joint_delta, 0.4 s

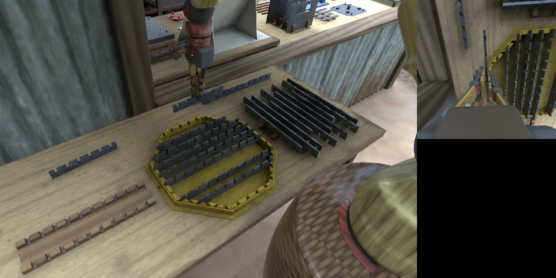R joints 0 42 19 79 -1 39 86, 702 -7 120, 1 -2 -100, -100 -8 0, 5. Torso joints 385. Base. Camera 13 376 662, 61 -38 -69, -50 -86 3

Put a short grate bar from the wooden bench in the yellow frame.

R440478536550501441558495 B500500500
